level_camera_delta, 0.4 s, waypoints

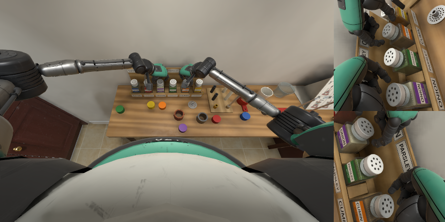R 115 514 451, 21 97 16, -65 1 76, 32, tips 15 14 124, 15 80 125, 6 43 73, -10 40 65, -22 40 56. L -39 512 451, -11 96 27, -94 -1 -35, 34, tips 15 -13 125, 15 -80 125, 6 -44 73, -10 -39 63, -21 -39 57. Base. Head 0 63. Camera 1434, 0 90 44, 100 0 0

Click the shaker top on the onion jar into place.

R519467494502515515499t500500500i500499500m500500500r500500502l500500501 L499464496495461481499t499500500i499500500m500500501r500499503l500500500 B500500500
